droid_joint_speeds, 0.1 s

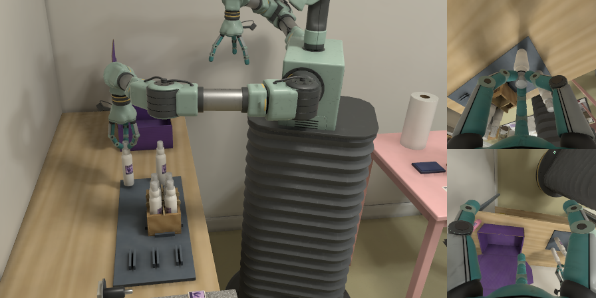R joints 115 70 -85 124 -119 138 96, 343 -342 368, 0 0 -100, 0 100 0, 142, tips 0 -82 147, 71 41 147, -71 41 147. L joints 91 20 -95 68 -121 104 -59, 607 131 186, -1 0 -100, 28 -96 0, 15, tips 0 15 146, 13 -8 147, -14 -8 146. Torso joints 418. Base. Camera 32 1379 905, 16 -86 -48, -98 -20 3

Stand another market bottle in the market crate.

[0.09, -0.03, -0.01, -0.05, 0.00, 0.09, -0.06, 0.00, 0.000, 0.000, 0.000, 0.000, 0.000, 0.000, 0.000, 0.000, 0.000, 0.34, 0.19, 0.09, 0.26, 0.10, 0.40, 0.13, 1.00, 0.000, 0.000, 0.000, -0.010, 0.000, -0.010, 0.000, 0.000, 0.000, -0.030, 0.000, 0.000, 0.00]
